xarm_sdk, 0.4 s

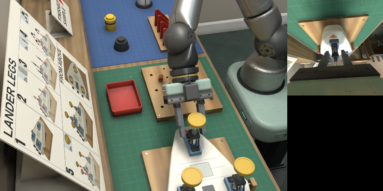R 408 306 119, 0 71 -71, -100 -1 0, 40. Camera 641 798 796, -15 -67 -72, -98 21 1
arm.set_servo_cartesian([407.5, 306.1, 118.6, -179.9, 45.1, -89.4])
arm.set_gripper_position(310)

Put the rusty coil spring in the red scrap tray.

arm.set_servo_cartesian([408.1, 273.1, 142.2, -179.9, 45.1, -90.9])
